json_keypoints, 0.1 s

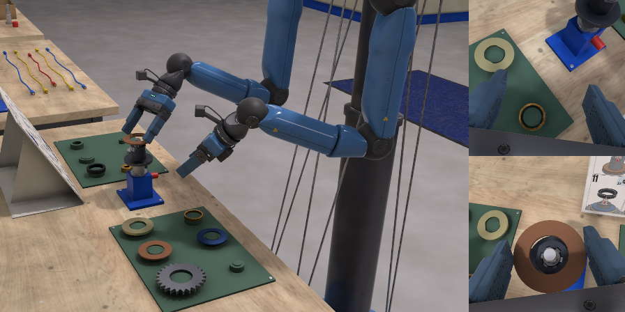R 544 -191 194, 67 22 -71, 32 -95 0, 77. L 472 -16 161, 49 -51 -71, -72 -70 0, 84. Base. Camera 1062 1208 782, -46 -79 -40, -87 49 3
{"right": {"points": [463.5, -218.3, 278.7, 528.1, -145.4, 193.5, 559.2, -237.5, 193.7]}, "left": {"points": [413.4, 44.3, 246.1, 435.0, -52.5, 160.9, 509.5, 19.7, 161.0]}, "base": [0.0, 0.0, 0.000]}

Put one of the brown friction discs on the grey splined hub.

{"right": {"points": [464.1, -218.8, 269.6, 530.4, -150.6, 184.5, 558.3, -233.3, 184.6]}, "left": {"points": [410.5, 51.9, 197.1, 432.8, -44.6, 111.8, 506.9, 28.0, 112.0]}, "base": [0.1, -0.1, 0.000]}
